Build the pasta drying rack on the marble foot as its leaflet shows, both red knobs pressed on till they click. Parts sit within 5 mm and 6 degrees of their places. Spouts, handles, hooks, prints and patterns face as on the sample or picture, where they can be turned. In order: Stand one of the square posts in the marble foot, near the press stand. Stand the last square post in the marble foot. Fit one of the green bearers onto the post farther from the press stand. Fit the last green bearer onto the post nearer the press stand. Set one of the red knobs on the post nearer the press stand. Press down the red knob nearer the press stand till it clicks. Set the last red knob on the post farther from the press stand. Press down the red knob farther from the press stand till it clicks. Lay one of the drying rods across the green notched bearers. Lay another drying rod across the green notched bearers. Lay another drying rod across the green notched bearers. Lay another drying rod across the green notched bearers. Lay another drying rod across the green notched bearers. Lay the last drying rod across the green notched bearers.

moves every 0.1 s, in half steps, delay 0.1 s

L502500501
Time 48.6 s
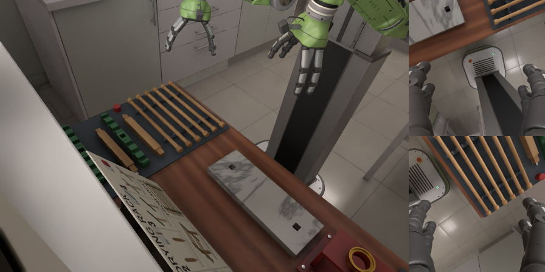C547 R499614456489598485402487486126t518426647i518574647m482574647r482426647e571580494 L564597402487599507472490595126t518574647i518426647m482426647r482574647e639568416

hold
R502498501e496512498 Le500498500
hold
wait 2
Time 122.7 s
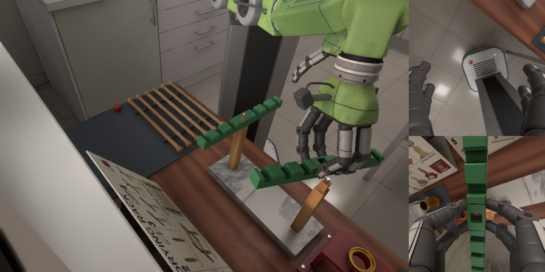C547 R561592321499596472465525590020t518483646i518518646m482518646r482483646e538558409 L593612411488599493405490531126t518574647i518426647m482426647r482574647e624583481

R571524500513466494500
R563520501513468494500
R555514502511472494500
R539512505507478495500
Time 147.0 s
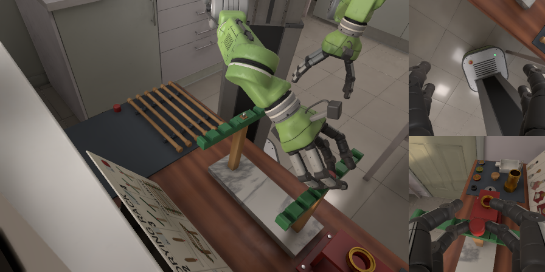C547 R570603324567558454442504419038t518473647i518527647m482519644r482481644e523571430 L593612411487599493405490531126t518574647i518426647m482426647r482574647e624583481

Rm500502500r500498500
Rm500503501r500497501
Rm500504502r500496502
Rm500506503r500494503
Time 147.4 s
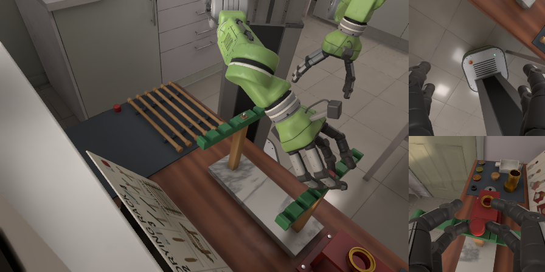C547 R570603324567558454442504419039t518473647i518527647m482521644r482479644e523571430 L593612411487599493405490531126t518574647i518426647m482426647r482574647e624583481

Rm500505502
R500492502
R498482502r500498500
R498474500
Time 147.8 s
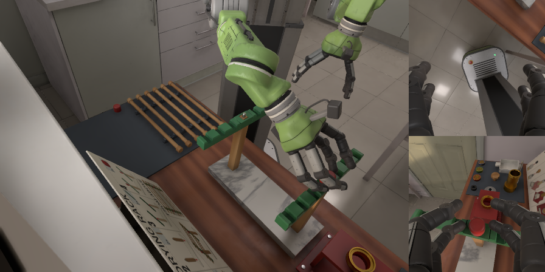C547 R570602324567558454441504419039t518473647i518527647m482526646r482474647e523571430 L593612411487599493405490531126t518574647i518426647m482426647r482574647e624583481

R498474500
R498478502
hold
hold
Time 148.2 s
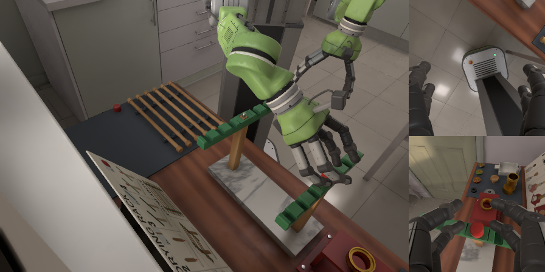C547 R569598324567558454441504419039t518473647i518527647m482527646r482473646e522569430 L593612411487599493405490531126t518574647i518426647m482426647r482574647e624583481

hold
Rt500505500i500495500m500496500r500505500
hold
Rt500505500i500495500m500496500
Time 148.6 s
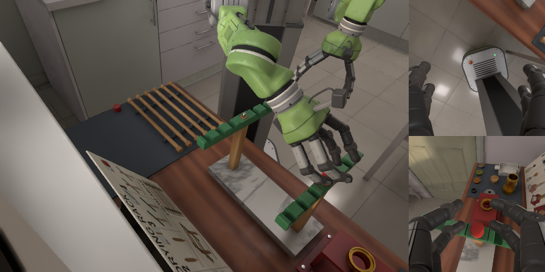C547 R569597324567558454441504419034t518475647i518525647m482525646r482475646e522569430 L593612411487599493405490531126t518574647i518426647m482426647r482574647e624583481

Rt500505500i500495500m500496500r500505500
Rt500505500i500495500m500496500
Rt500505500i500495500m500496500r500504500
Rt500505500i500495500m500496500r500504500
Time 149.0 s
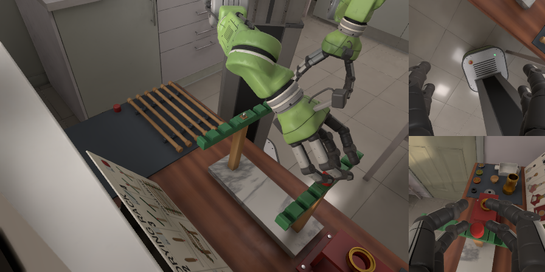C547 R569597324567558454442504419022t518482647i518519647m482520646r482480646e522569430 L593612411487599493405490531126t518574647i518426647m482426647r482574647e624583481

Rt500505500i500495500m500496500r500504500
Rt500505500i500495500m500496500r500504500
Rt500505500i500495500m500496500r500504500
Rt500505500i500495500m500496500r500504500
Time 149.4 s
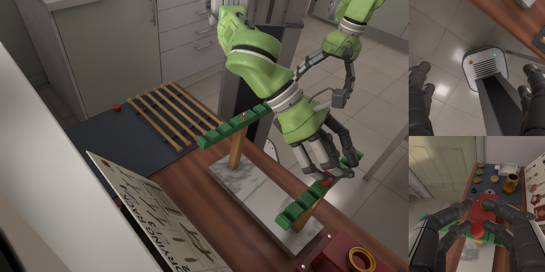C547 R569597324567558454442504419010t518488647i518514647m482516646r482484646e522569430 L593612411487599493405490531126t518574647i518426647m482426647r482574647e624583481

Rt500505500i500495500m500496500r500505500
Rt500505500i500495500m500496500r500505500
Rt500504500i500495500m500496500r500505500
Ri500495500m500496500r500505500
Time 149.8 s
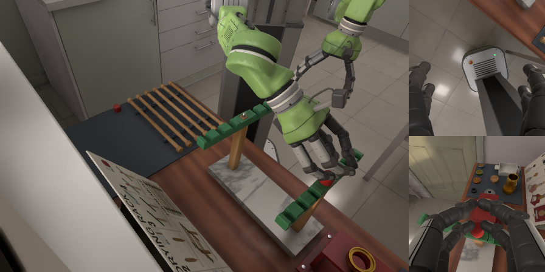C547 R569597324567558454442504419000t518494647i518508647m482511646r482490647e522569430 L593612411487599493405490531126t518574647i518426647m482426647r482574647e624583481

Rm500496500r500505500
R499502504m500496500r500504500
R499506504t500503499m500499500r500501500
R501510504t500506498i500492497m500495498r500505498
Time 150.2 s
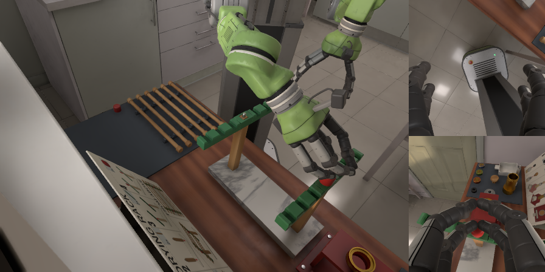C547 R569598324567558454441504419000t518494648i518507648m482508647r482494647e522569430 L593612411487599493405490531126t518574647i518426647m482426647r482574647e624583481

R500512502t500505498m500496498
R500518502i500493497
R500522502r500504498
R498526502i500493497
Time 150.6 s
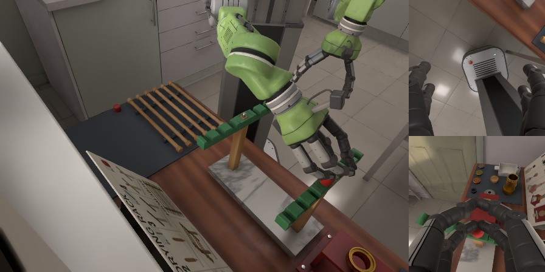C547 R570598324568557453441503419000t518495647i518507648m482508646r482494647e522570430 L593612412487599493405490531126t518574647i518426647m482426647r482574647e624583481

R498530502r500505498
R499532504504500501500m500495498
Rt500504497
R498532502
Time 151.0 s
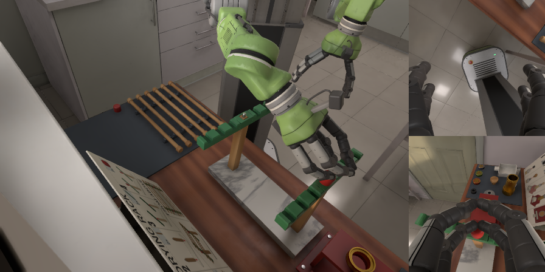C547 R570598324568556453441503419000t518495647i518507648m482508646r482494646e522570430 L593612412487599493405490531126t518574647i518426647m482426647r482574647e624583481

hold
Rt500504498i500494497
R498526502t500502499i500496498m500497499r500503499
R498514502t500494500i500505499m500504500r500495500
R495496507t500485500i500515500m500512501r500487501
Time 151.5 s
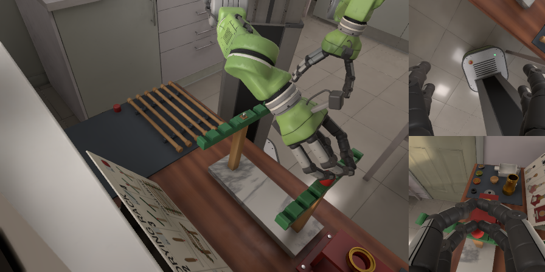C547 R569598324568557453441503419000t518493647i518506647m482508646r482494646e522570430 L593612412487599493405490531126t518574647i518426647m482426647r482574647e624583481

R488474512t500483500i500518500m500515501r500484501
R473464522m500516501r500485501
R454476535t500495500i500507500m500507500r500493500
R453486537i500502500
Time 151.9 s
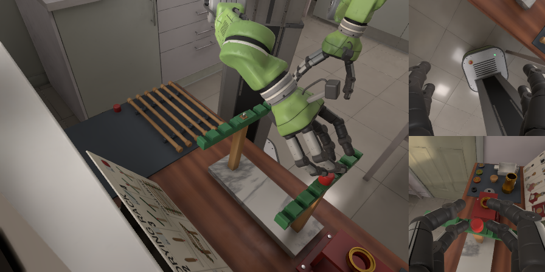C547 R565594327567558454441504419031t518476647i518523647m482523647r482478647e521568432 L593612411487599494405490531126t518574647i518426647m482426647r482574647e624583481

R467484525
R486486512t500501500
Ri500499500
hold
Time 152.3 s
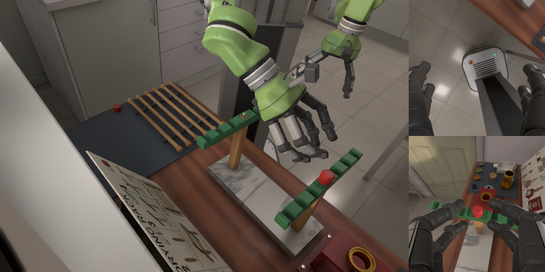C547 R559592332567558454441504419032t518476647i518524647m482524647r482477647e519569436 L593612411487599493405490531126t518574647i518426647m482426647r482574647e624583481

hold
hold
B499502497
B495508486
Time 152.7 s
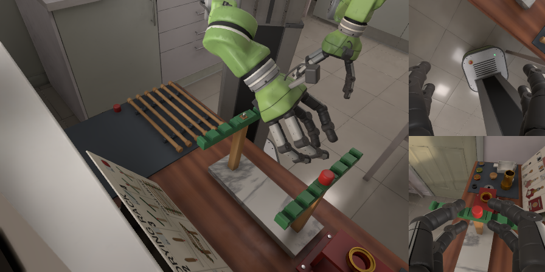C547 R559592332567558454441504419031t518477647i518523647m482524647r482477647e519569436 L593612411487599493405490531126t518574647i518426647m482426647r482574647e624583481

R500498502 B489518472
B484528457
B480536445
B477541436
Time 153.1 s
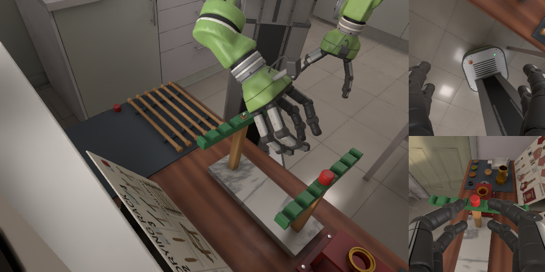C547 R552592338563558448434505425031t518477647i518523647m482524647r482477647e522569444 L594612414487599495409490540126t518574647i518426647m482426647r482574647e630583481

B475546429
B475548426
B475548426
B476545429
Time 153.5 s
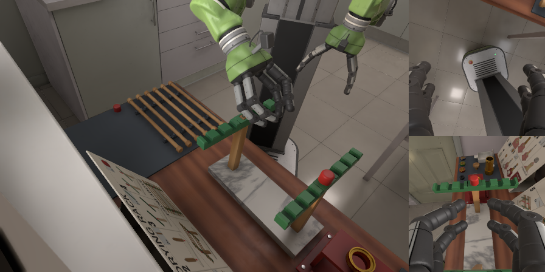C547 R544591353552558437421504438031t518477647i518523647m482524647r482477647e534569464 L599612420486599497417490556126t518574647i518426647m482426647r482574647e647583478

B478540436
B481535446
B485527458
B490518472
